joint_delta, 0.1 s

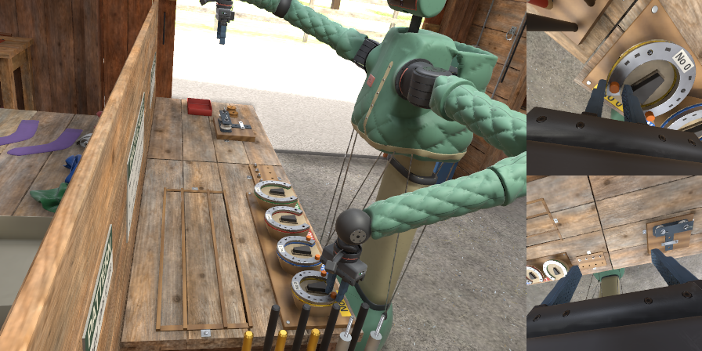R joints 111 51 -95 103 -75 98 -128, 755 -268 1370, 0 0 -100, 0 -100 0, 110. L joints 85 95 -111 102 -95 64 -143, 517 760 933, 0 0 -100, 48 -87 0, 26. Torso joints 827. Base. Camera 977 1530 1664, -24 -86 -44, -97 19 15

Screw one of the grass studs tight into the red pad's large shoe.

L502505506507499506504500 B500500500
